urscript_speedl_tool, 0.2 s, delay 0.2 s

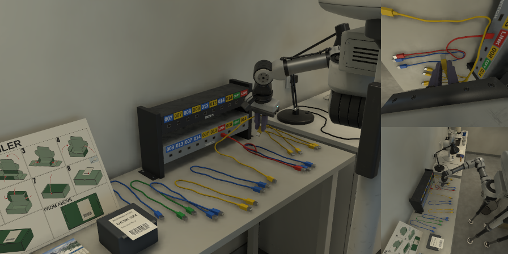R 233 561 1357, 2 96 26, -82 -13 55, 13. Camera 1457, -1 38 93, 100 3 0

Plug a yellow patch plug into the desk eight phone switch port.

speedl(in_tool([0.001, 0.033, 0.029, -0.31, 0.12, 1.19]), a=5)
rq_move(255)
